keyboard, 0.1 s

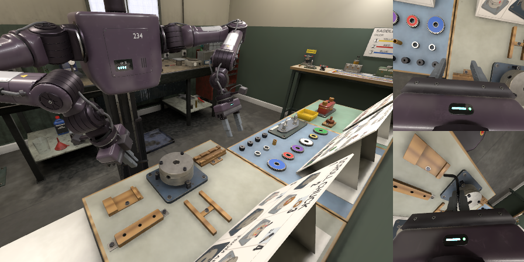R -196 381 467, 30 90 33, -3 -33 94, 5. L 158 372 656, 32 88 -34, -73 0 -68, 60. Base. Camera 1375, 1 49 87, 100 -1 0

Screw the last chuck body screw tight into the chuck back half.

R> a11 f5 s3 k6 q4 x5
